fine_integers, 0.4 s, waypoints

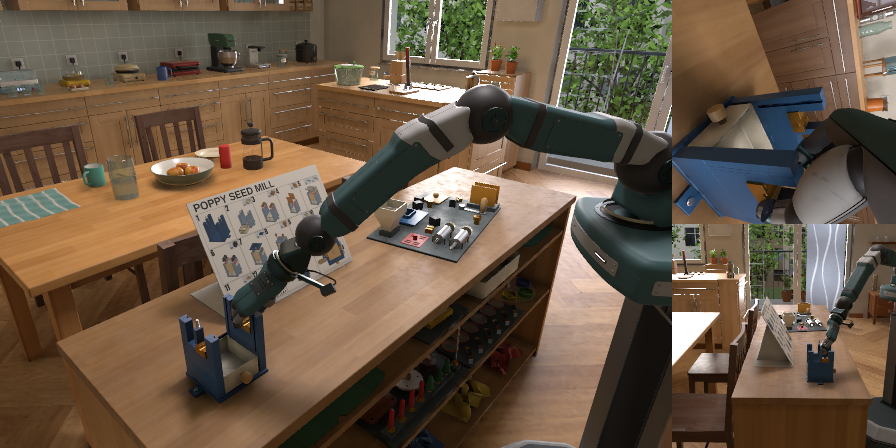R 804 134 911, 37 -39 -84, 66 75 -5, 10, tips 15 29 124, 15 62 125, 7 45 63. Base. Camera 550 884 1474, 9 -91 -42, -99 -10 1
80365,13398,91082,9070,24503,-3343,1003,1528,2852,12429,1525,6232,12548,652,4477,6251,0,0,0

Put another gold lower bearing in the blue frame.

80390,13407,91020,9070,24501,-3360,1995,1547,2221,12444,1521,7074,12565,652,4327,6552,-21,0,-1
